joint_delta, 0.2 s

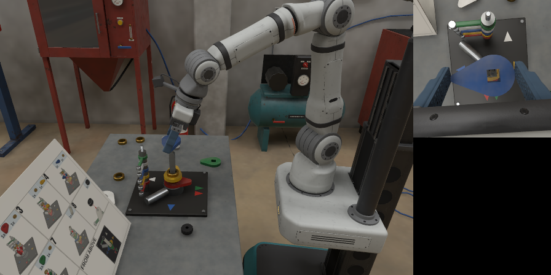R joints -28 2 111 -12 46 28, 508 202 1019, 39 4 -92, 12 -99 1, 82. Torso joints 366. Camera 314 931 1434, 11 -87 -48, -99 -13 1

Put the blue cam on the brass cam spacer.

R500505510497485505499
